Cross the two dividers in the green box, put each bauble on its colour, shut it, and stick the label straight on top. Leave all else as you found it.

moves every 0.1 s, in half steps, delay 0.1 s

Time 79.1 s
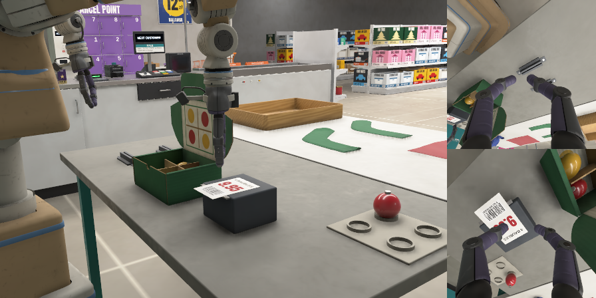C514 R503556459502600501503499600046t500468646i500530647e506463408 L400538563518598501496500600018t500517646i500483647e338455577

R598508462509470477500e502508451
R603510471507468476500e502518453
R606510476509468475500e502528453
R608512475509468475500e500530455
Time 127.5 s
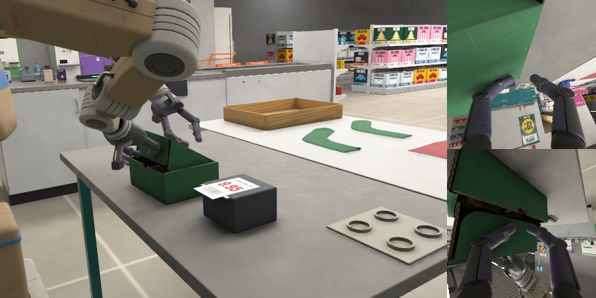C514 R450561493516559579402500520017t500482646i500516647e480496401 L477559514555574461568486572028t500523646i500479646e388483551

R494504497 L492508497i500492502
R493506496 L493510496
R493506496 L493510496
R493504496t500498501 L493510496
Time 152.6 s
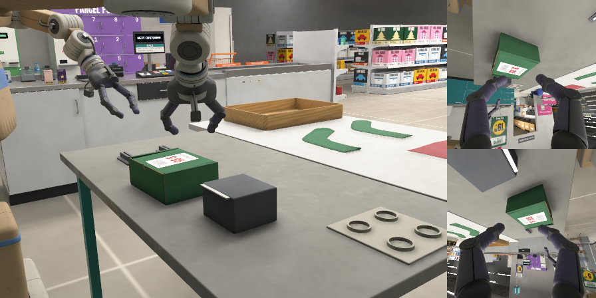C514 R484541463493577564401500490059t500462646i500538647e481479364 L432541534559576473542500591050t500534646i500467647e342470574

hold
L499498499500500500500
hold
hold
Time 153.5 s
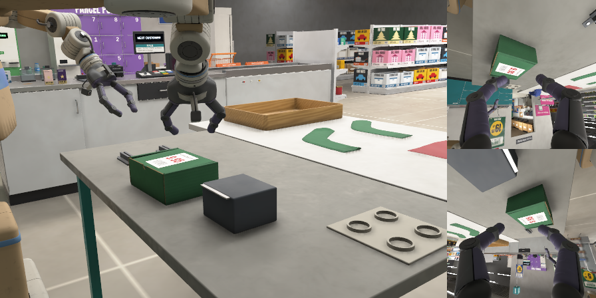C514 R484541463493577564401500490059t500462646i500538647e481479364 L431540535559577474541500591050t500534646i500467647e342469574

done
